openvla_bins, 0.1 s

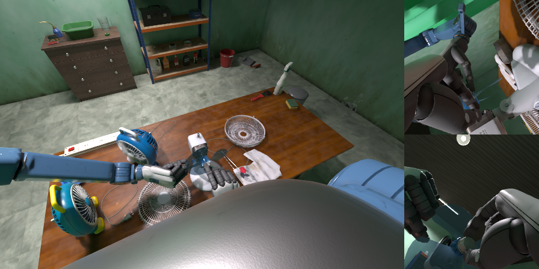R 29 156 764, -38 -71 59, -8 -61 -79, 8, tips 12 46 177, 30 89 179, 10 63 99, -14 59 88, -31 58 80. L -81 140 795, 67 -44 60, -72 -58 38, 0, tips 21 -56 176, 24 -73 178, 9 -62 97, -14 -58 86, -30 -57 78. Camera 915, 0 -64 -77

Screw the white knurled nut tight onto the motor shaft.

128 128 128 128 128 128 0 129 128 128 127 128 128 128 128 128 128 128 128 128 128 128 128 128 128 128 128 128 0 128 128 128 128 128 128 128 128 128 128 128 128 128 128 128
